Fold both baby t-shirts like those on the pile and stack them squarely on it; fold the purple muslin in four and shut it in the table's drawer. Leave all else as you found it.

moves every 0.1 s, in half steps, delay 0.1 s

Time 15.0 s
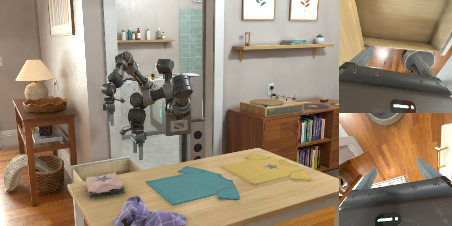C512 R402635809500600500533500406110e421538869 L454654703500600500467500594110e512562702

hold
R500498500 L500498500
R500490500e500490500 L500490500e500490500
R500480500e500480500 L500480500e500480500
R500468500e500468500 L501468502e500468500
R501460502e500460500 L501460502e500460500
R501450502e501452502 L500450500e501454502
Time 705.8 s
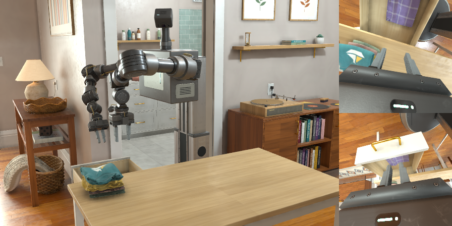C512 R400650751527580447589500546020e371559839 L440622668499600500586501552050e461526618

R548572537470500485500 L549470473
R546576531469500483497e533564516 L547472474
R541576522470500485500e528568500 L545474473
R533572508471500487500e524572486 L543474474
R530568492475502489500e523576472 L540474476
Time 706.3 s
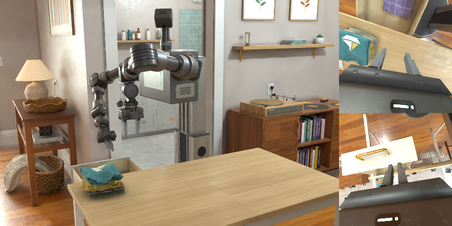C512 R411667759537560429589500546013e380574847 L452615662500600500586500551050e473521611

R529562478480502491500e522576463 L537476480e538468486
R523550472487500494500 L530484487e523436507
R516536472491500496500 L521490492501502497500e502396538
R512530474493500497500 L514492496e482358578
R512526477493500497500 L511488491499500498500e481360588
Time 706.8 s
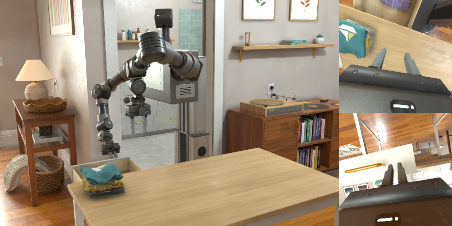C512 R417680755541546421589500546013e385590839 L460610658500600500586500551050e480508611

R509522480 L510486489499498498500e493410562
R508514486496502498500 L509490492e504462526
Le505490504
hold
hold
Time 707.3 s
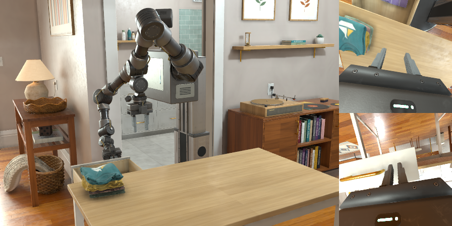C512 R419685750541541419589500545013e387596835 L463608656501600500586499551050e478488624

R499502503
hold
R500500500
R502500496
R502500492
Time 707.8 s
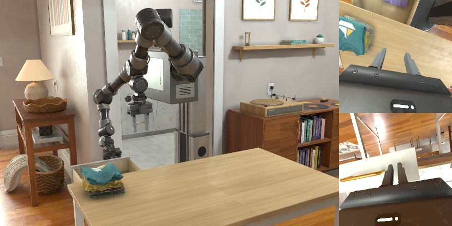C512 R419685751541542419589500545013e387596835 L463608657501600500586499551050e478488623

R504500491
R506500490
R507498489
R506498487
R504500488501498502500
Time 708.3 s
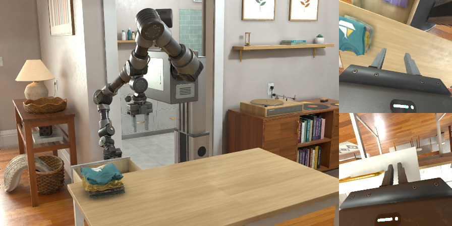C512 R420685748541542419589500545013e388597834 L463608656501600500586499551050e478488623

R504500488
R506500490
R506500490
R506500490
R504500488502500499500
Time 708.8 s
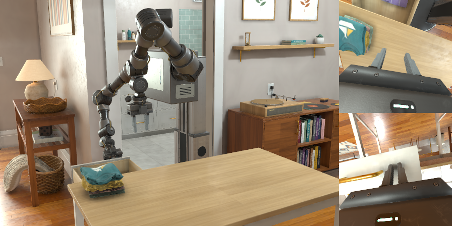C512 R421685746541542419589500546013e387598832 L463608656501600500586499551050e478488623

R506500487
R506500487
R506500490
hold
hold
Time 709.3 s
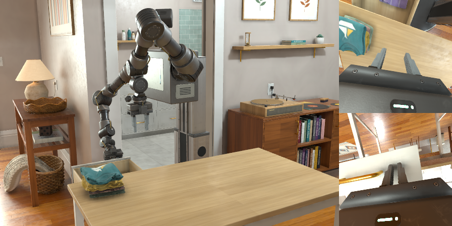C512 R423685743542543420589500546012e387598831 L463608656501600500586499551050e478488623

hold
R503500493
R506500487
R512500477
R517500469
R519500461
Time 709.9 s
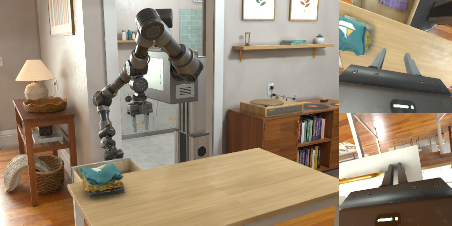C512 R424685741542543420589500546012e387599829 L463608656501600500586499551050e478488623

R523500456
R525500452
R525498452
R525498452e504514463
R525498452e504514463
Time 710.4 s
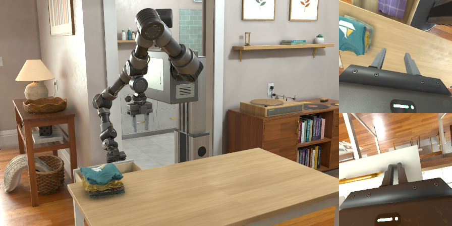C512 R429685731541543420589500546013e388603823 L463608656501600500586499551050e478488623

R525498452e506516464
R525498452e507518465
R524498455e507516465
R526500454e509516464
R526500454e509516464
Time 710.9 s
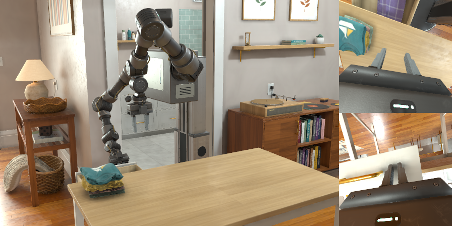C512 R435685720541543420589500546013e390606815 L463608656501600500586499551050e478488623

R526500454e511516463
R524500455e512516465
R524498455e513516464
R526498454e512514462
R525498452e513514460
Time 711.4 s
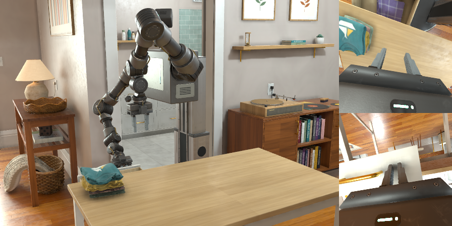C512 R440685709541543420589500546013e392610807 L463608656501600500586499551050e478488623

R525500452498500501500e514514461
R525500452e514514461
R524500455e516512460
R524500455
R524500455
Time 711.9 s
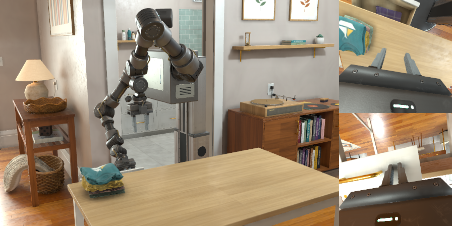C512 R446685697541543419589500546013e396614796 L463608656501600500586499551050e478488623

R525500452
R524500455
R524498455
R522498459
R521498464
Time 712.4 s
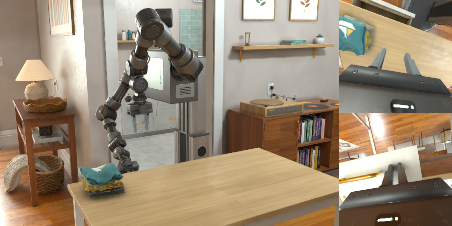C512 R451685687541543419589500546013e400616788 L463608656501600500586499551050e478488623

R514500473
R510500482
hold
hold
R502500499
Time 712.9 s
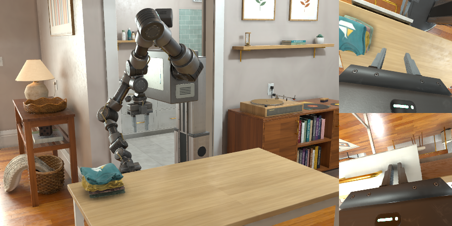C512 R454685682541543419589500546013e403617784 L463608656501600500586499551050e478488623

L500500500
hold
R502500496
R504500495
R507500491
R506500490
R506500490
R506500490
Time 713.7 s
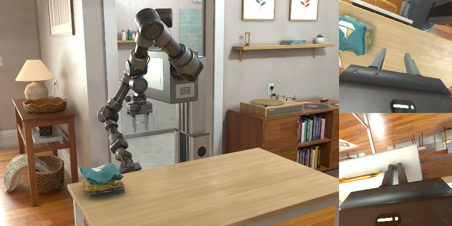C512 R455685681541542419589500546013e404617782 L462608656501600500586499551050e478488623

R506500490499500498500
R506500490
R506500490
R506500490
R506500490
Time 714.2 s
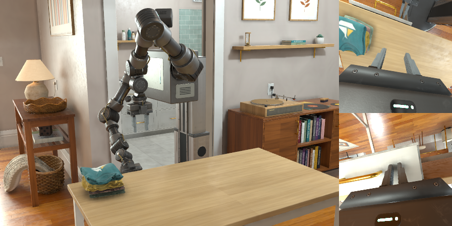C512 R456685679541542419589500545013e405618781 L463608656501600500586499551050e478488623

R507500491
R507500491e501498486
R507500491
R506500490
R507500489
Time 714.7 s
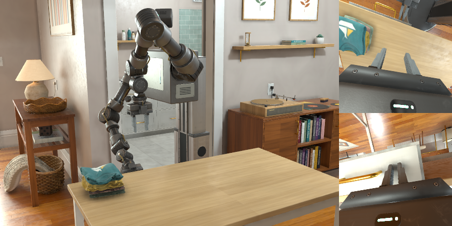C512 R457685677541542419589500545013e406617778 L463608656501600500586499551050e478488623

R507500489
R506500490
R506500490
R507500491
R506500490
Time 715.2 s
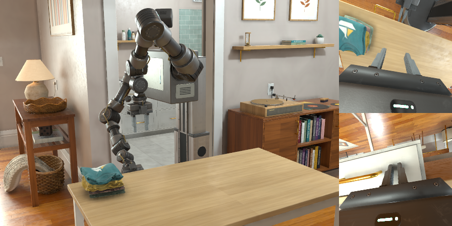C512 R458685674541542419589500545013e407618776 L463608656501600500586499551050e478488623

R506500490
R506500490
R506500490
R508500486
R502500499
